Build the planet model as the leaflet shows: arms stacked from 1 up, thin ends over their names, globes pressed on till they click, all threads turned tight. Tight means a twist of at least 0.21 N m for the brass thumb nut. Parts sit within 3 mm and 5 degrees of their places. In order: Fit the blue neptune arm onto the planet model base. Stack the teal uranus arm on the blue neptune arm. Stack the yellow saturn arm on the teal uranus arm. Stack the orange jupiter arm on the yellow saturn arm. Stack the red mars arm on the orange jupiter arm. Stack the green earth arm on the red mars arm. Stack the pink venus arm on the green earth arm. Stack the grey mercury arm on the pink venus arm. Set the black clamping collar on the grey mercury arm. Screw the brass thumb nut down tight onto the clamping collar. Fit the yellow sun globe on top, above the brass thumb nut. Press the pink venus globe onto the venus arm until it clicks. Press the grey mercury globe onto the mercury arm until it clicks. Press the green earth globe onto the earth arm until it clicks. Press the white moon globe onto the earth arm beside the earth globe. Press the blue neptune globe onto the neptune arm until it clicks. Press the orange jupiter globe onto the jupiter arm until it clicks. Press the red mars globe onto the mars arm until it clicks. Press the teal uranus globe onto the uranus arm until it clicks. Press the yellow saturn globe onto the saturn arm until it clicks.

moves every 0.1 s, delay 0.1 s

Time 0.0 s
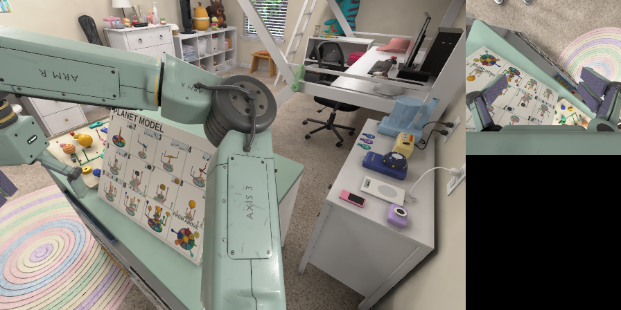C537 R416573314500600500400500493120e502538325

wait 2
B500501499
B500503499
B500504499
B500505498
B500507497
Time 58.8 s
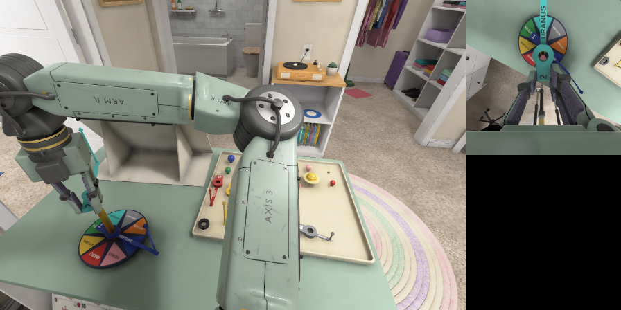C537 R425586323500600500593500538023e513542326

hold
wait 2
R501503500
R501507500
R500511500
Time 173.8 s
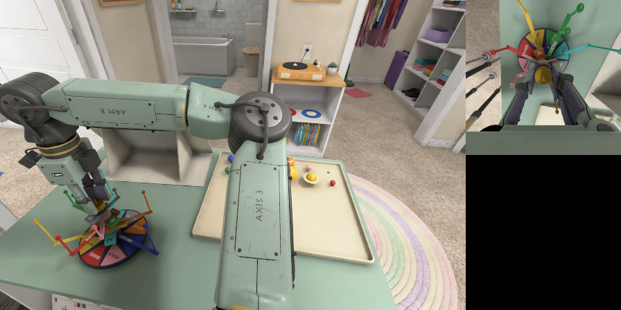C537 R421595331500600500504500600029e510545328

R499501500500555500500e500502501
R499501500500556500500e500501500
R499501500501555500500e500498499
R499501500501555500500e500500500
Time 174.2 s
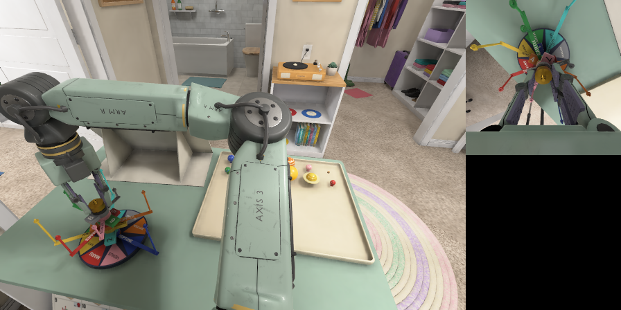C537 R421595331500600500569500573029e510546328

R499501500500556500500e500499500
R499501500500555500500e499502501
R499501500500555500500e500497499
R500501500500555500500e500501500
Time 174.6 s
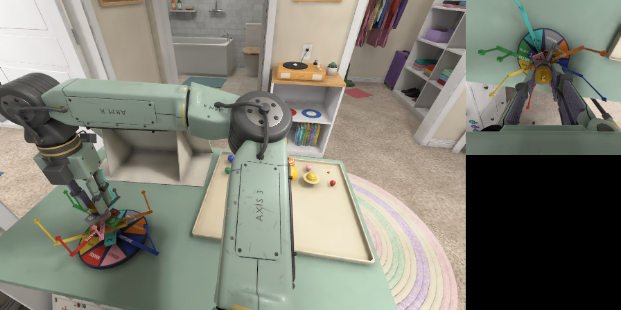C537 R421595331500600500599500490029e510546328

R500501500500556500500e500498499
R500501500500556500500
R500501500500552500511e501489495
R500501500500533500500
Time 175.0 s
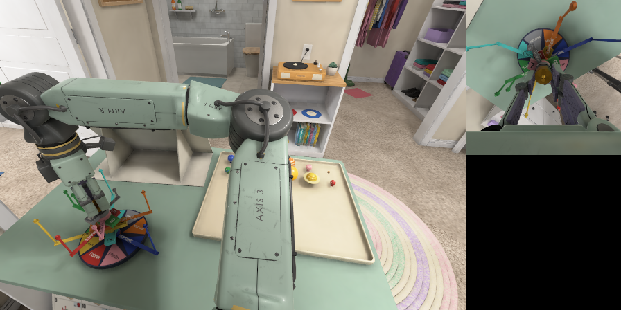C537 R421595331500600500568500427029e511543327

R500500500500512500500
Re500502501
R500500501500496500500
R500501501500477500500
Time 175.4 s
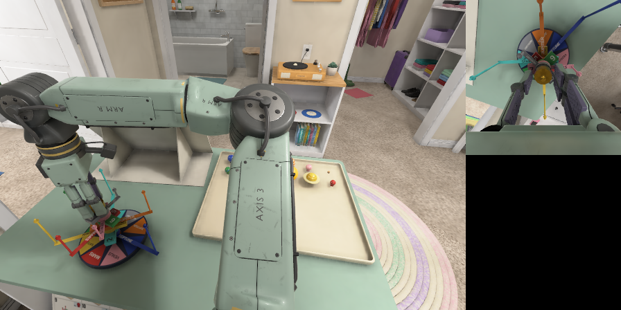C537 R421595331500600500534500406040e511542326

R500500500500457500500
R500500499500447500500
R500500500500445500500
R500500500500446500500e496520508
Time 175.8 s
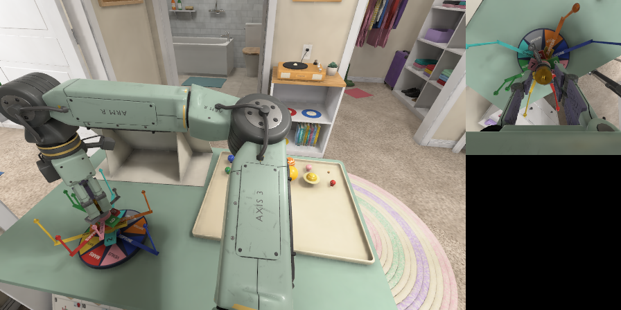C537 R421595331500600500578500437040e510548329

R500500500500445500500
R500501500500445500500e498508503
R500500500501446500500e499500500
R500500500501445500500
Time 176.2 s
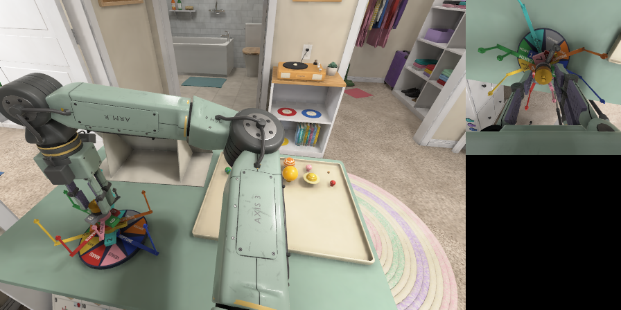C537 R421595331500600500599500513040e509554331

R500500500500445500500e500500500
R499500500500445500500e500497499
R500499500500444500500e500497499
R500500500500444500500e500500500
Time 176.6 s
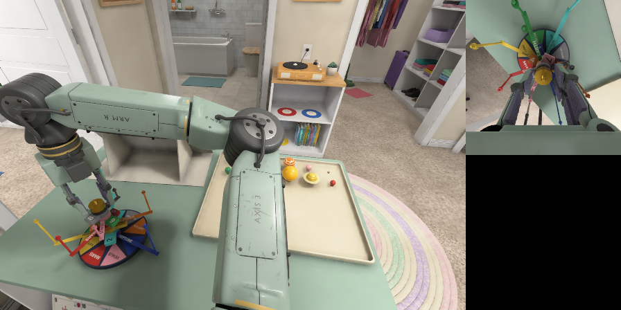C537 R421595331500600500559500581040e509554331

R500500500500446500500
R500500500500446500500e500498499
R500501500500445500500
R500500500500445500500e501497499
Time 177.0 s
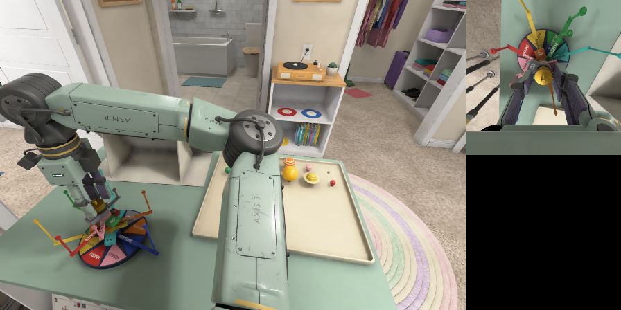C537 R421595331500600500480500598040e509554331

R500500500500445500500e500496499
R500499500500445500500
R500500500500445500500e500500500
R500501501500446500500e501497499
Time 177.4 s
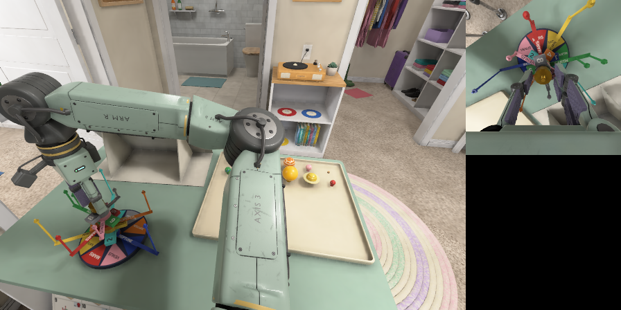C537 R421595331500600500415500552040e509555332

R500500500501444500500
R500500500500445500500e500500500
R500500500500445500500
R500499500500446500500e501494498
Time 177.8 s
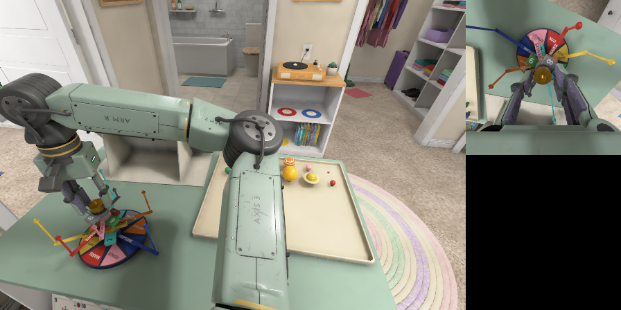C537 R421595331500600500404500473040e509555331

R500501500500446500500
R500500500501445500500
R500500500500449500500
R500500500500467499500
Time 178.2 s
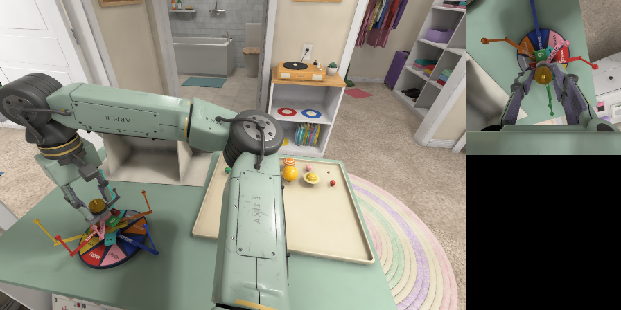C537 R421595331500600500453500412040e509556332

hold
R500500500500498500500
R500500500500500500483
hold
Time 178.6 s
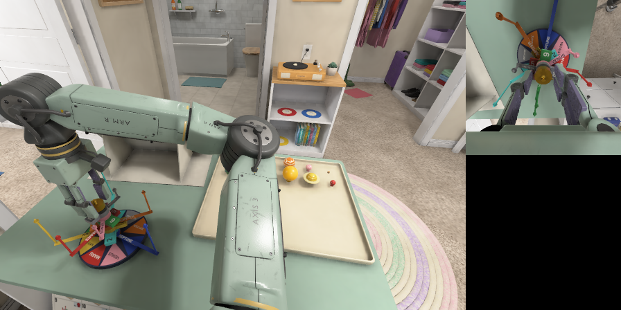C537 R421595331500600500481500402040e508559333

hold
hold
hold
hold
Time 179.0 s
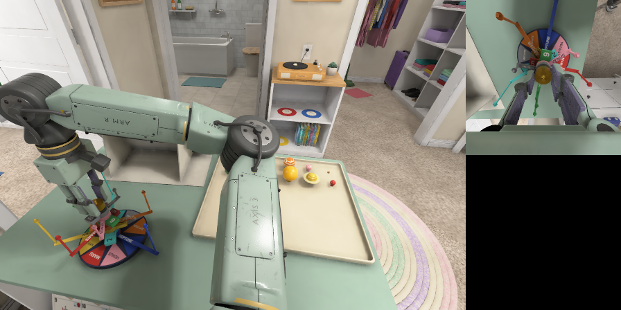C537 R421595331500600500480500402031e508559333

hold
R500500500500500500490
hold
hold
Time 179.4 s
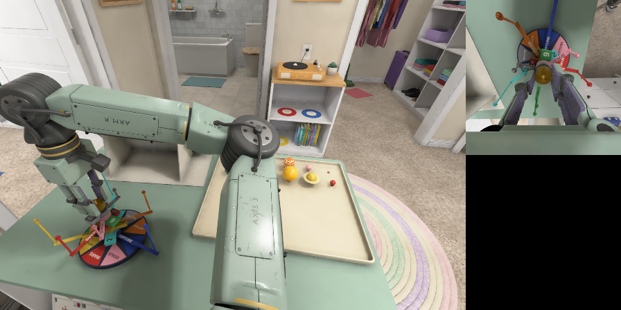C537 R421595331500600500480500402030e508559333

hold
hold
R500500500500523500500e504491497
R500500500500545500500
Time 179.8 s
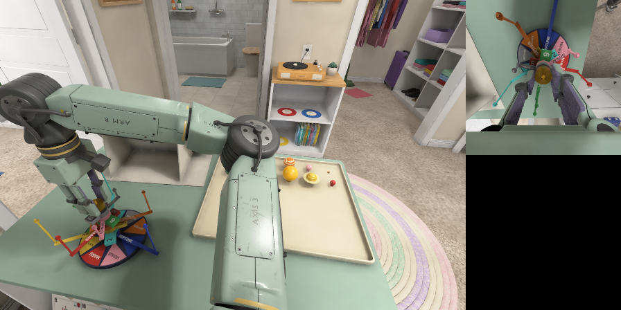C537 R421595331500600500476500403030e508559332

R500500500500553500500
R500500500500554500500
R500500499500555500500
R500500499500555500500
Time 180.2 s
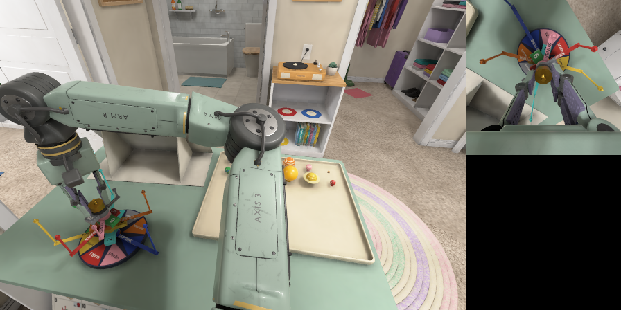C537 R421595331500600500414500449029e509552330

R500500499500554500500
R500500499500554500500e502492497
R500500499500555500500e501495498
R499500499500555500500e500499500
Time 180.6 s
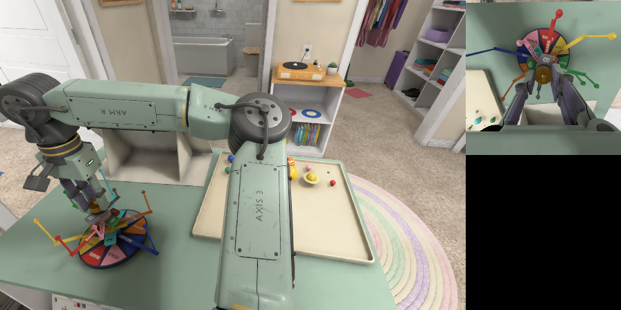C537 R421595331500600500404500528029e510546328

R499500499500555500500e500500500
R499500499500554500500e499502501
R499500499500555500500e499501500
R499500499500555500500e499502501
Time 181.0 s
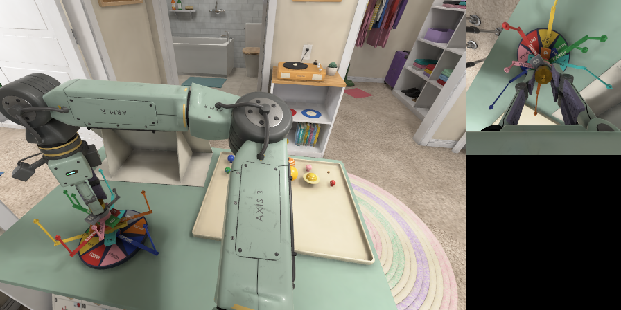C537 R421595331500600500446500584029e511546328

R499500500500554500500e499501501
R499500500500554500500e499497499
R499500500500555500500e498500500
R499500500500555500500e498500500
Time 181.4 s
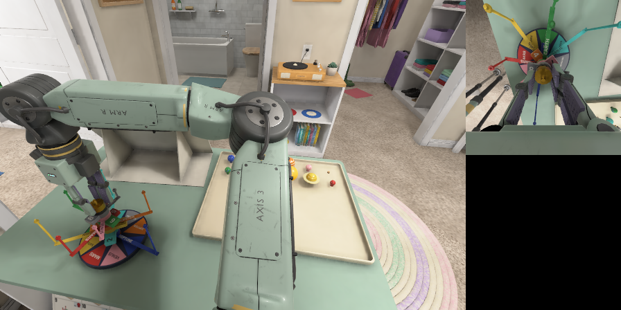C537 R421596331500600500534500594029e511545328

R499500500500555500500e498504502
R499500500500555500500
R499500501500555500500e498502501
R499500501500556500500
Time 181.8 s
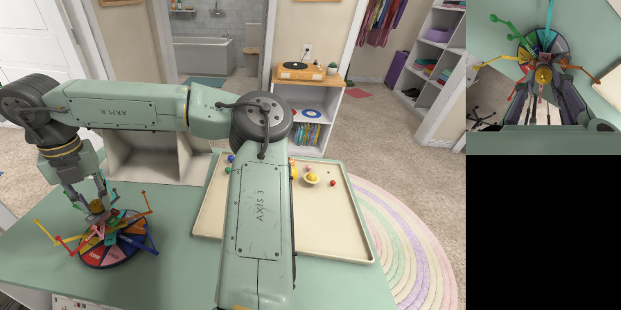C537 R421596331500600500592500539029e511545328

R499500501500554500500e499502501
R499500501500554500500e499501501
R500500501500554500500e499501501
R500500501500555500500e500500500
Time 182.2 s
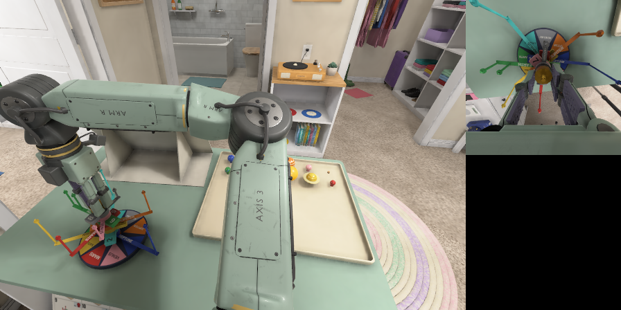C537 R421596331500600500592500460029e511546328

R500500501500555500500
R500500501500551500511
R500500501500532500500
R500500500500512500500
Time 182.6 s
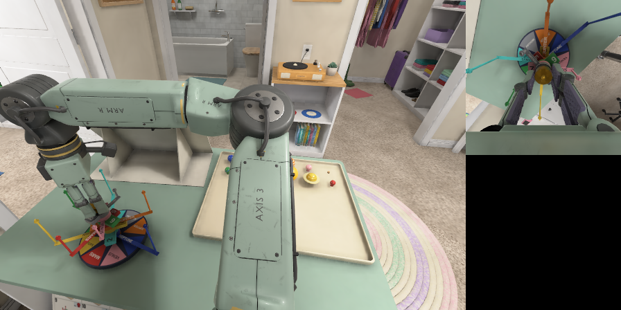C537 R421596331500600500539500408034e511542326

hold
R500500500500496500500
R500500500500478500500e500511505
R500500500500459500500
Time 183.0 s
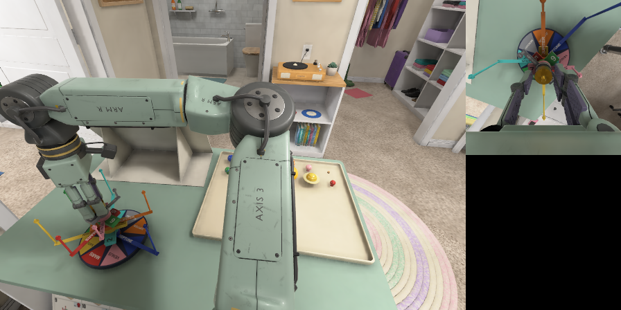C537 R421596331500600500537500407040e511541326

R500500500500450500500
R500500500500448500500
R500500500500447500500
R500500500500448500500e496518507
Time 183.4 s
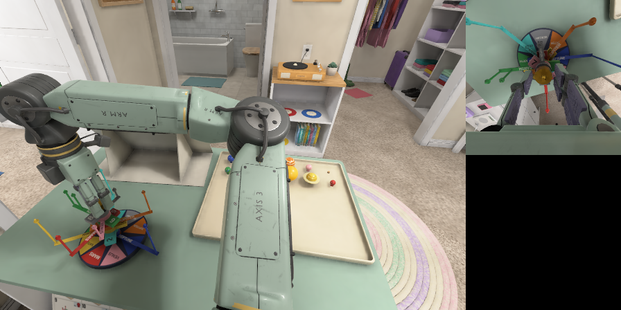C537 R421596331500600500591500460040e510548329

R500500500500447500500
R500501500500448500500e497508503
R500500500500447500500e500500500
R500500500501447500500
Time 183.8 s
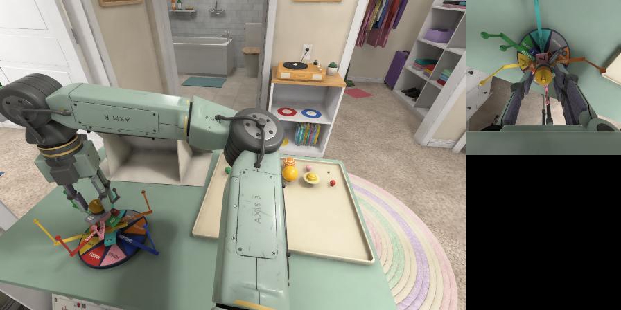C537 R421596331500600500596500527040e509554331

R500500500500448500500e500497499
R500500500500448500500
R500499500500447500500e499502501
R500501500500448500500e500497499
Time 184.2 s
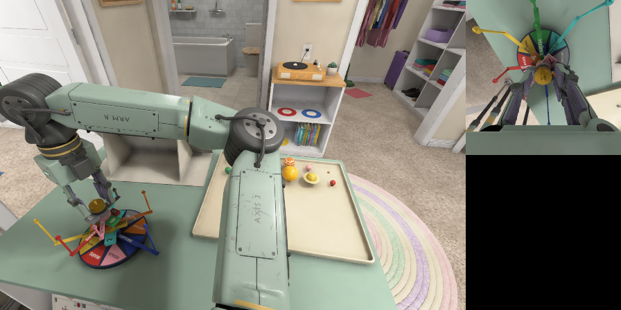C537 R421595331500600500549500587040e509554331

R500501500500448500500
R500500500500448500500e500500500
R500500500500447500500e500499500
R500499500500447500500
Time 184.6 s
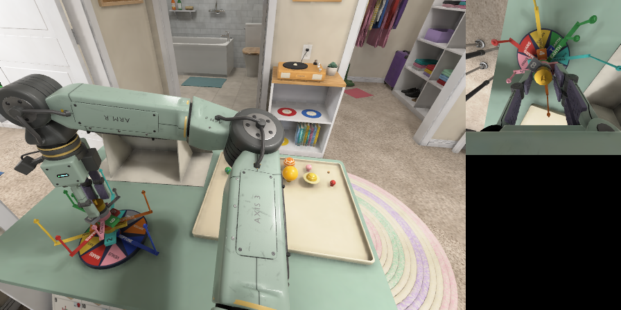C537 R421596331500600500465500594040e509555331

R500500500500447500500e501498499
R500501500500447500500
R500500500500447500500e499503501
R500500500500447500500e500497499
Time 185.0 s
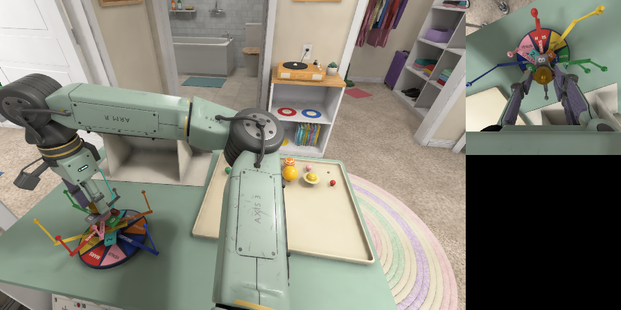C537 R421596331500600500409500541040e509555331

R500500500500449500500
R500499500500447500500e500499500
R500500500500448500500e500497499
R500500500501447500500
